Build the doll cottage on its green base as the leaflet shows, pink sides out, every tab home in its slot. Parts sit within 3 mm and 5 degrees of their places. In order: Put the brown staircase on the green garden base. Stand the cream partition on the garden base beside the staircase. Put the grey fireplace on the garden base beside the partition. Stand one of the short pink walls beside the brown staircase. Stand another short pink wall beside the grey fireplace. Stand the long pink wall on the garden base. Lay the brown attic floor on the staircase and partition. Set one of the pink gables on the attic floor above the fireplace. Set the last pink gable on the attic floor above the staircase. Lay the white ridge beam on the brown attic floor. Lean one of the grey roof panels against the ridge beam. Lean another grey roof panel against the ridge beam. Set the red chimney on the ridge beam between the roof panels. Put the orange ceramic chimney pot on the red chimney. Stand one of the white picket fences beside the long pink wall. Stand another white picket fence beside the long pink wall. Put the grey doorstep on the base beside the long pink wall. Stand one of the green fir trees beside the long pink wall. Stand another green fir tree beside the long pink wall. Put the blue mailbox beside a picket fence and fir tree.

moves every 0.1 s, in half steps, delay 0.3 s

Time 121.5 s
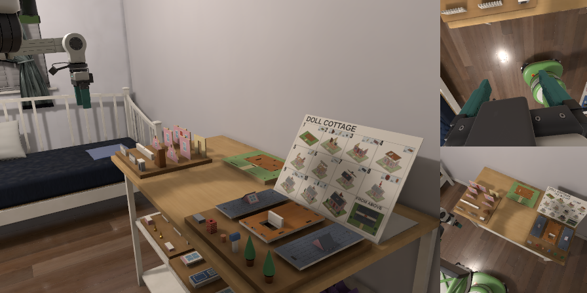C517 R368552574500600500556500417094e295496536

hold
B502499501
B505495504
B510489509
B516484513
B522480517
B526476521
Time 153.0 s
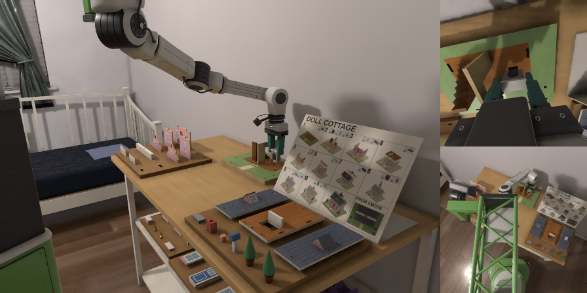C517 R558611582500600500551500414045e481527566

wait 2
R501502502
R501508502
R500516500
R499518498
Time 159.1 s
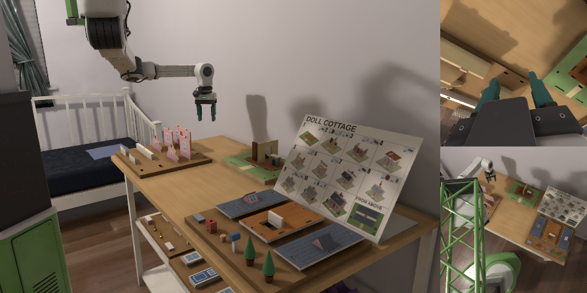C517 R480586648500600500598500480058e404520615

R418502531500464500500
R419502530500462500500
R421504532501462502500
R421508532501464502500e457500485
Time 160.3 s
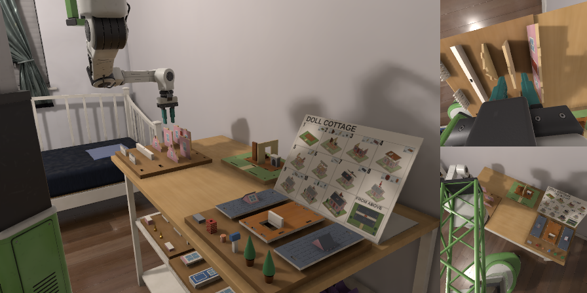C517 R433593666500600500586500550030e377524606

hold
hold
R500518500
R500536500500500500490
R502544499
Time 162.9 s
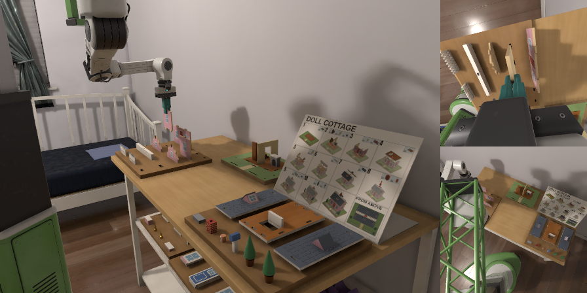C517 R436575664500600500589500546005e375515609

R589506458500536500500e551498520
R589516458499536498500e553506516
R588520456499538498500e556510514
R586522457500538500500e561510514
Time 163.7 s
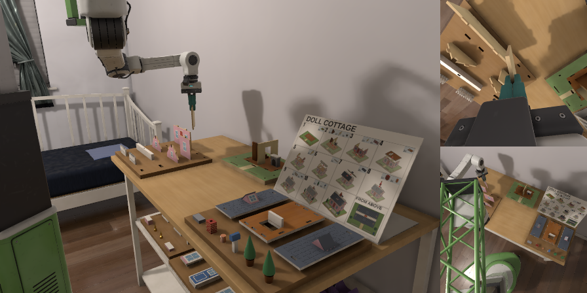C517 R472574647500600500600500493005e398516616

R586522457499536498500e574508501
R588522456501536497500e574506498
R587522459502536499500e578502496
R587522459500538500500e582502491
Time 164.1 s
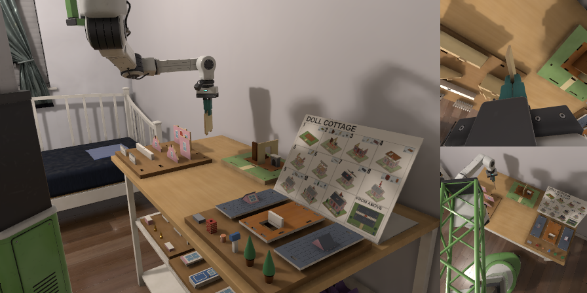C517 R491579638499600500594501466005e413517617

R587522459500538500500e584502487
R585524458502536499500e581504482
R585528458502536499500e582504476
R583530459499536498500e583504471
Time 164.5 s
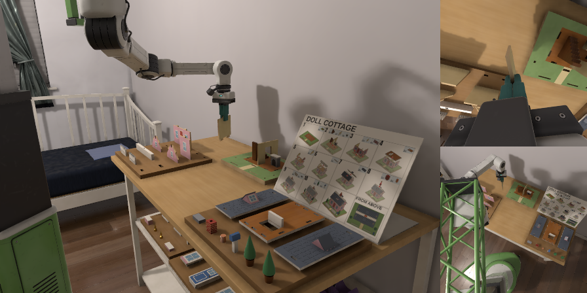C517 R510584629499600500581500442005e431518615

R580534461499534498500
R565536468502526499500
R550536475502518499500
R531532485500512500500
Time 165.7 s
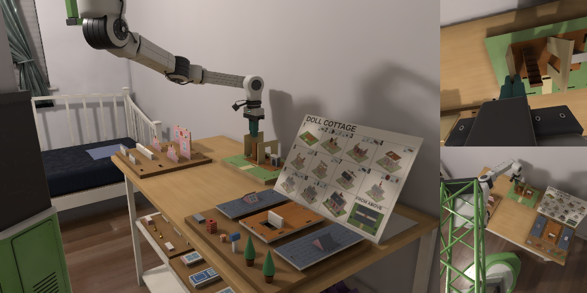C517 R538600615500600500551500414005e458521603

R500514500
R500518500
R500516500
R500510500
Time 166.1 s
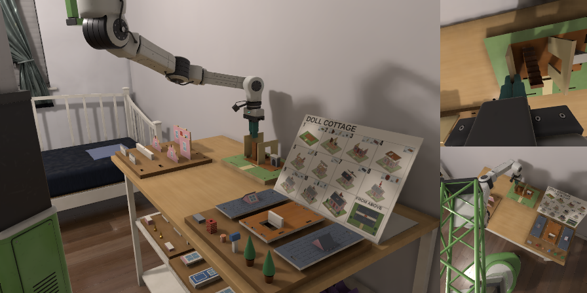C517 R538601615500600500551500414005e459522602

hold
hold
R500502500500500500517
hold
hold
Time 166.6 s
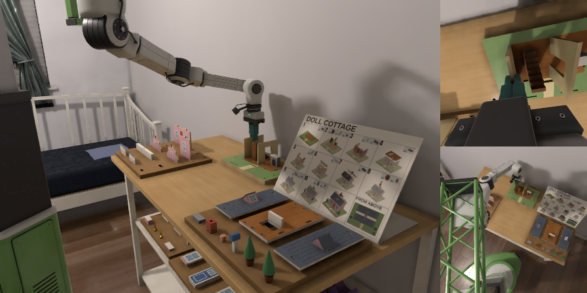C517 R538604615500600500552500414005e459523601

hold
hold
hold
hold
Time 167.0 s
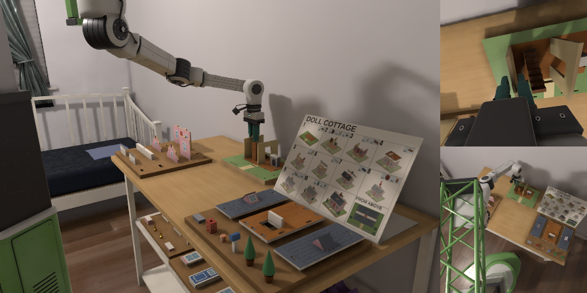C517 R538604615500600500552500414022e459523601

hold
R499478498
R497456499
R483440504502508499500e470472531
R467440504500520500500e455472538
R451454505500528500500e443482536
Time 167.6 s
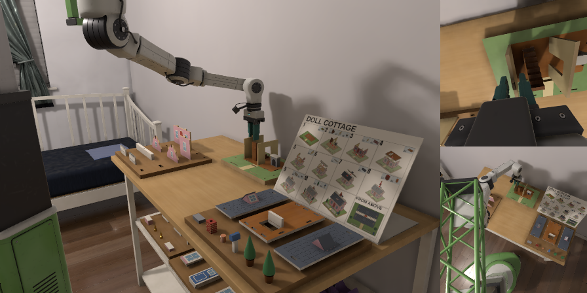C517 R538600615500600500552500414022e458522603

R443472503498534501500
R437482505498536501500
R435488506500538500508
R433492507500538500500
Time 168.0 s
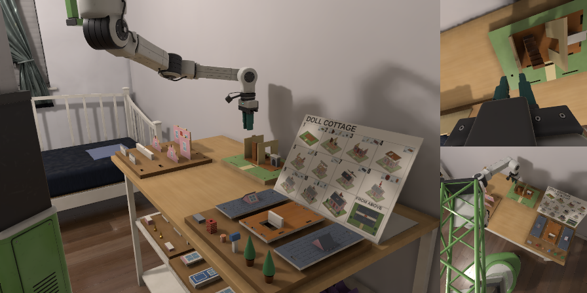C517 R528590616500600500534500406022e447518610

R435494506498536501500
R435496506498536501500e440490517
R435496506501536502500
R435496506501536502500
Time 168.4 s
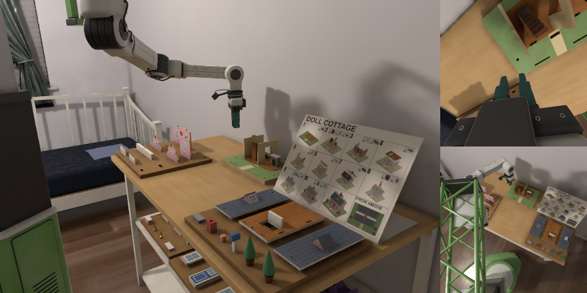C517 R514588618501600500507500400023e432518615

R437498505498538501500
R436500507498538501500
R436500507500536500500
R435500506500536500500
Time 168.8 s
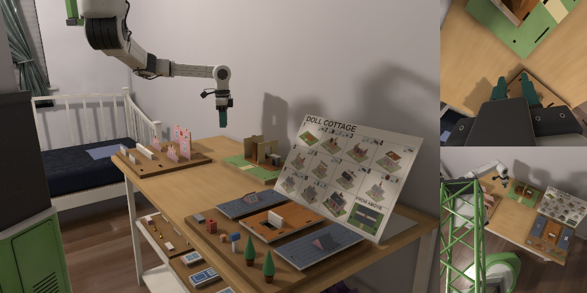C517 R500587619500600500479500402030e419516617

R435500506500536500500e439484501
R435500506498536501500
R435502506498536501500
R435504506500536500500
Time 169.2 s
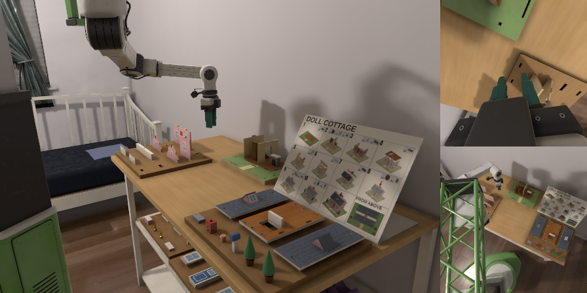C517 R486587620500600500454501411030e405514618

R436506507500536500500
R438508506500536500500
R439510505500536500500
R446516504500530500500
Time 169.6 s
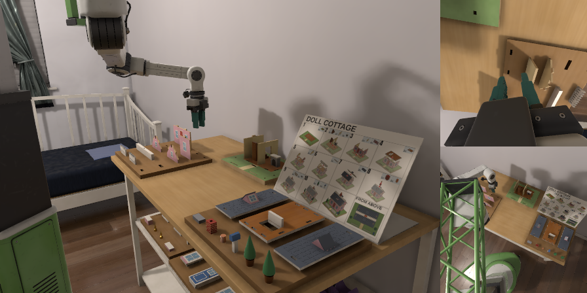C517 R474588622500600500434500425030e395513616

R456520505500524500500e465492489
R469522503501516502500e480496494
R482520502501508502500
R493512500
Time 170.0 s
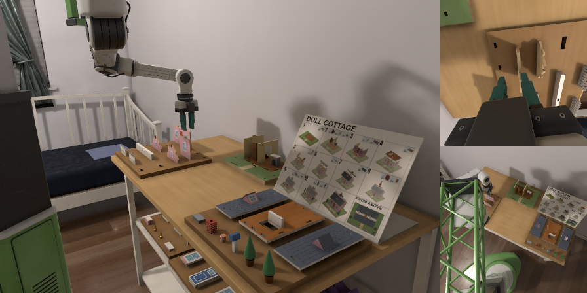C517 R461592623501600500417501445030e382511613

hold
R500500500
hold
R502502499
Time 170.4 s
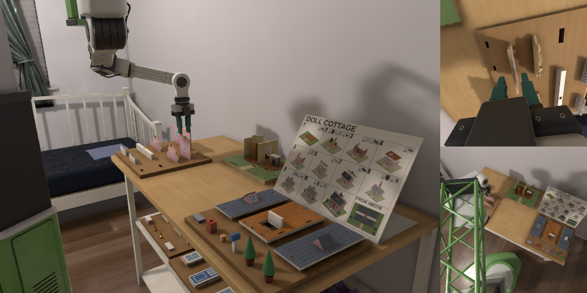C517 R459595623500600500415500448030e380512612

R500518500
R500538500500502500490
R501544497
R502540499
R500524500
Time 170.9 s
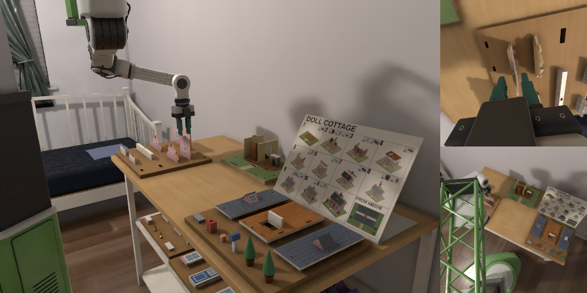C517 R459599623500600500414500448030e381514612

hold
hold
R500498500500500500480
hold
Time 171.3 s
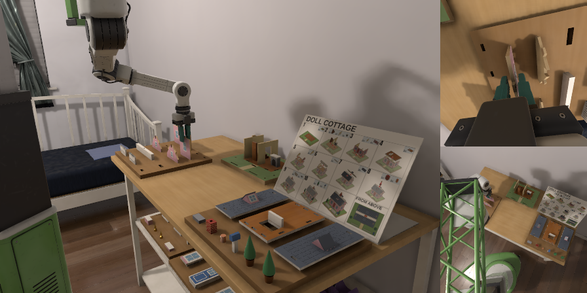C517 R459604623500600500414500448020e382518611

hold
hold
hold
hold
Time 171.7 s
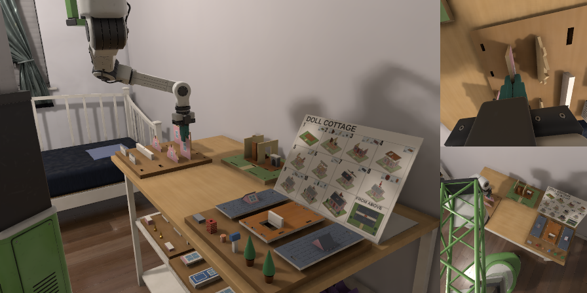C517 R459604623500600500414500448005e382517611

R502484499500498500500
R502466496500496500500
R510450486500492500500
R524446471499486498500e506476510
R540448451500476500500
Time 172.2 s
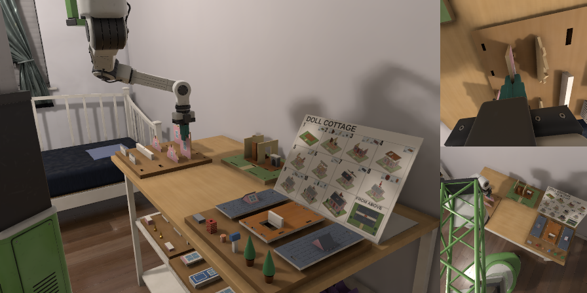C517 R459602623500600500415500448005e382517611

R556456436500468500500
R565468428500462500500
R572476426498462501500
R575482428498462501500
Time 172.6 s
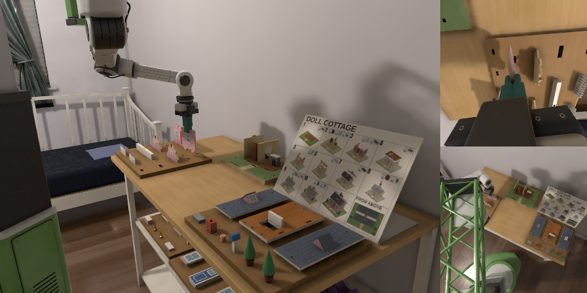C517 R467590614500600501425501434005e386513614

R579486434500462500500e588522508
R584490437500460500500e595520504
R586492441500460500500
R588492444500462500500
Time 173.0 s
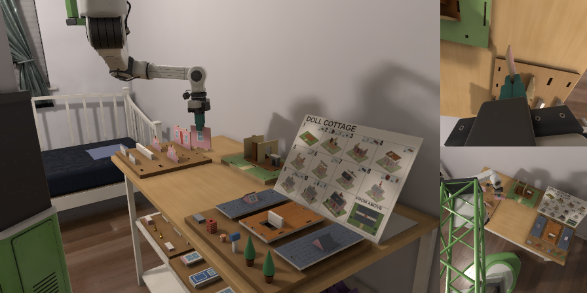C517 R483586598500600500447500415005e403518616

R590490448500462500500
R594490454500462500500
R596492458501462497500e599506477
R598492464501462497500e597500474
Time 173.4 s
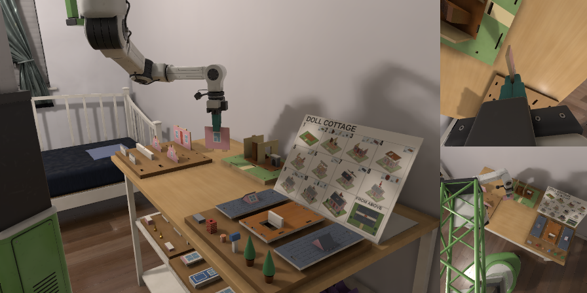C517 R502584586499600500473500404005e424523614

R598490468500462500500e598496468
R600492472500462500500e597494462
R602494478502460499500e592492458
R604498484501460497500e591488454
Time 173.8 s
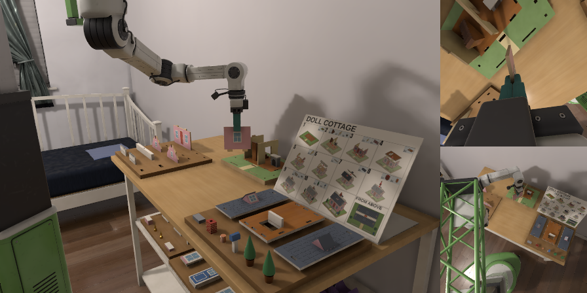C517 R523583578499600500502500400005e446524608

R604502488501462497500
R603510494501462497500
R598524497502464499500
R578548500502472499500
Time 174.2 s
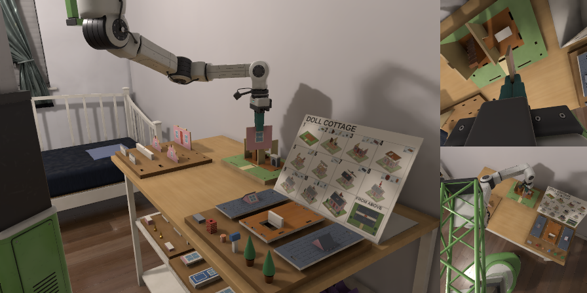C517 R545582574499600499530500405005e466521598

R554568503501480497500
R527568504501490497500
R508554505
R500530504
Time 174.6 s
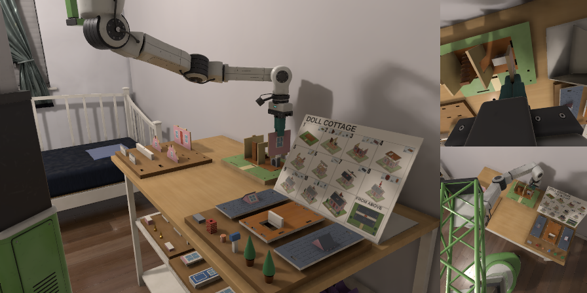C517 R562592573499600499550500414005e481521583

R499510503
R501500502
hold
hold
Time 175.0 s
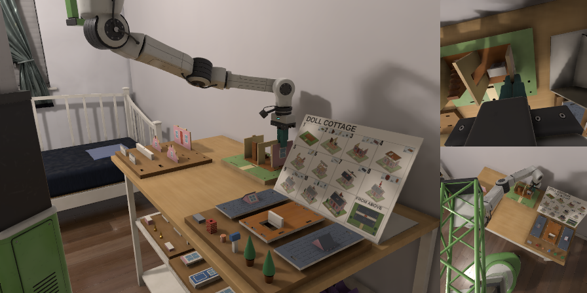C517 R563600574500600500551500414005e482524580

hold
R500502500
R500508500
R500516500
R500518500
R500516500500498500500
R500510500
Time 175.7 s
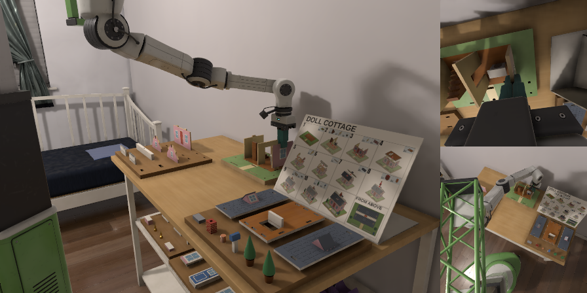C517 R563601574500600500551500414005e482524579

hold
hold
R500502500500500500517
hold
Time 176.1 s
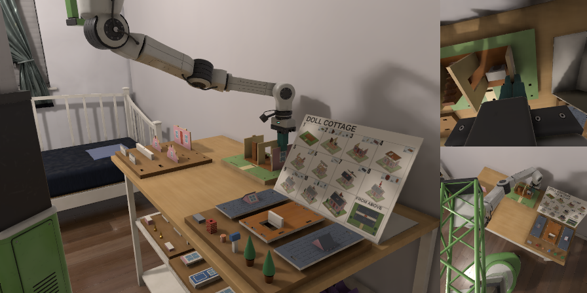C517 R563604574500600500552500415005e483525578

hold
hold
hold
hold
hold
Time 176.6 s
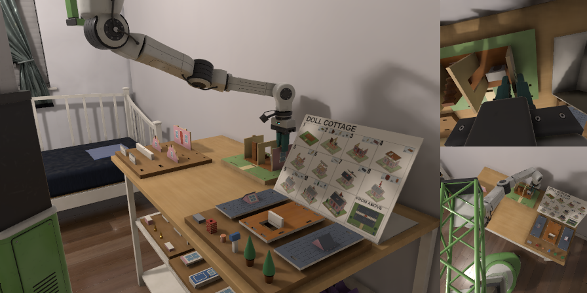C517 R563604574500600500552500415022e483525578

hold
R500478500
R497456502e496480524
R484440512500504500500
R466436529500510500500
R444450550500520500500
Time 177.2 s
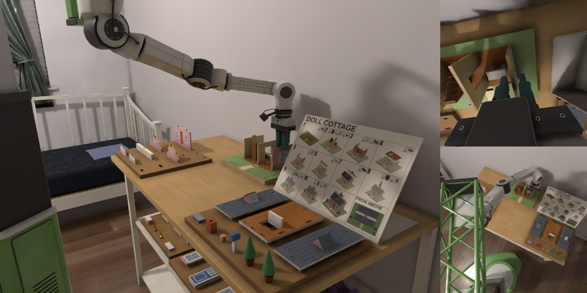C517 R563600574500600500552500415022e482523580

R428468562500528500500
R418482569500532500500
R417490571501534502508e418500561
R416496572499534503500e420498553
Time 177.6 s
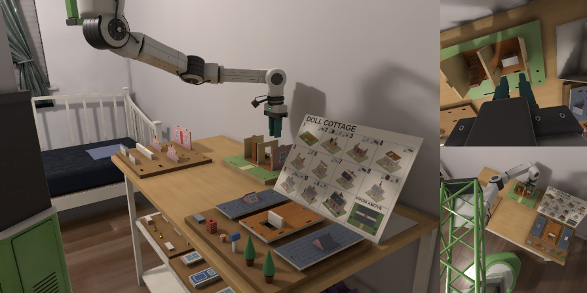C517 R552589583500600500540500408022e470522594

R417498571498532501500e417502545
R416500570498532501500e417500541
R417500571500534500500
R417498571501534502500
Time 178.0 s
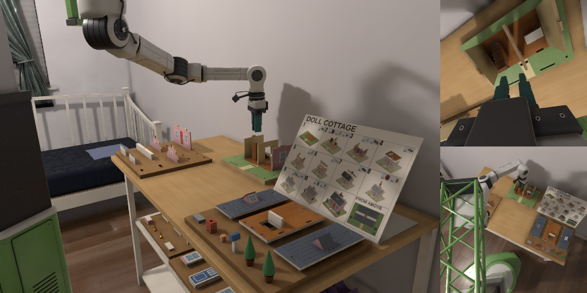C517 R534588599500600500516500401027e452523606

R417498571501532502500
R419500570500532500500e421490522
R417500571500532500500e422488519
R416500570500534500500e427488516
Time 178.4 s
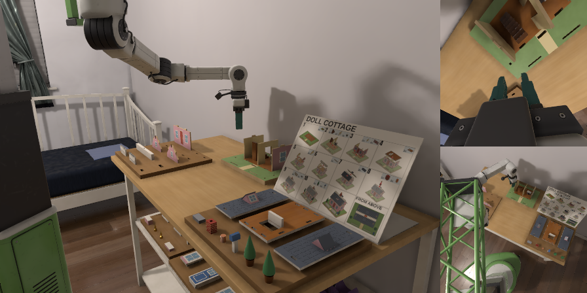C517 R519588612500600500494500400030e438522611

R418500569500534500500
R417498571500532500500
R417498571501532502500
R417500571501532502500
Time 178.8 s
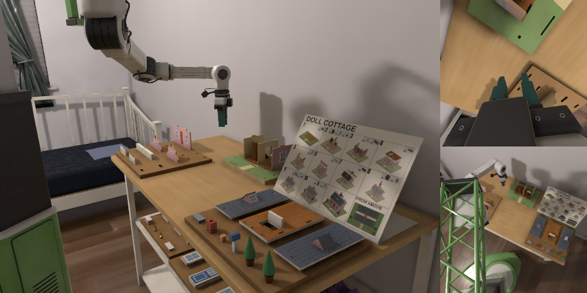C517 R499588629501600500467500406030e417520616

R418500569500534500500e444482502
R418498569500534500500
R417498571500532500500
R419502570500532500500
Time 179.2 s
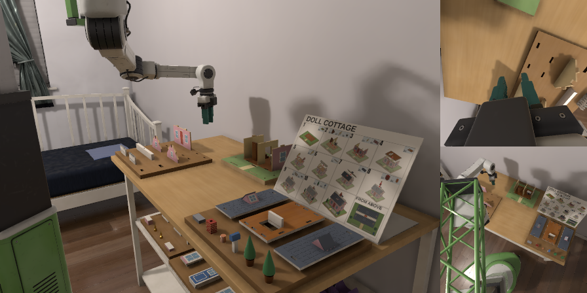C517 R481588644500600500445500416030e404517616

R419504570500532500500
R419508570500532500500e473488498
R421512566500532500500
R434518556501524502500
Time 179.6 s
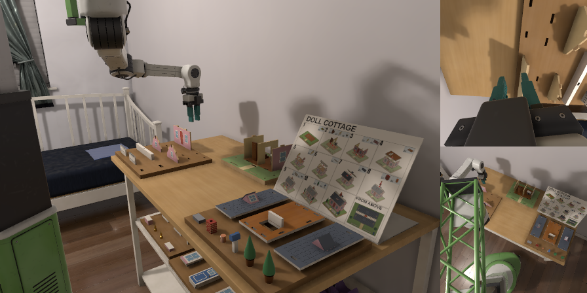C517 R464588660500600500427500432030e395515616

R450524541501516502500
R469524527502510499500
R484520515
R493512504
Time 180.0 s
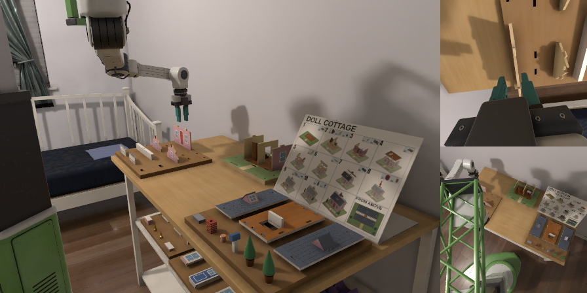C517 R449592672500600499416499446030e393515615

R500504500
hold
hold
R500522500
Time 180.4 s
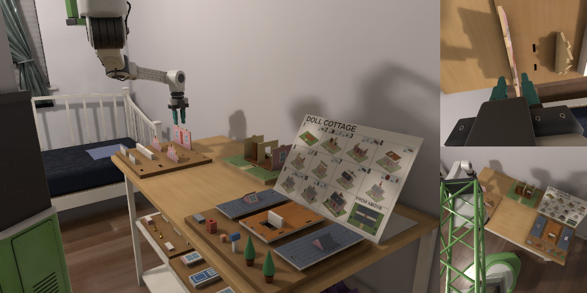C517 R447595674500600500415500448030e393517615

R500542500500500500490
R502550499
R500542500
R499526498
hold
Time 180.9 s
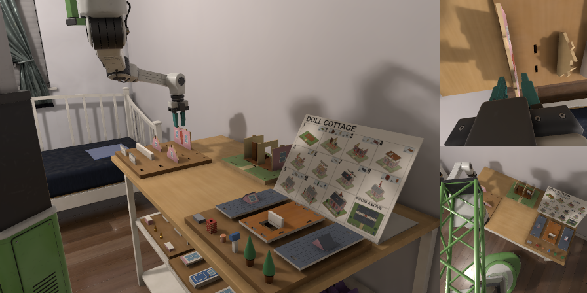C517 R447600674500600500415500448030e394519614

hold
R500500500501500502480
hold
hold
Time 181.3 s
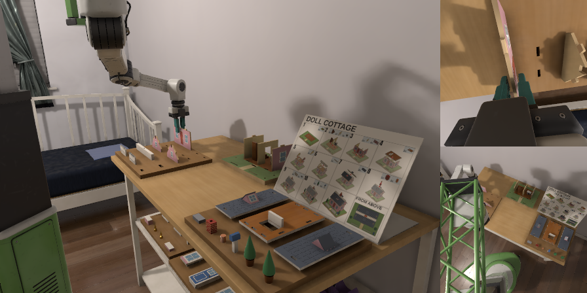C517 R447606674500600500415500448020e397522613

R500498500
hold
hold
R502482499
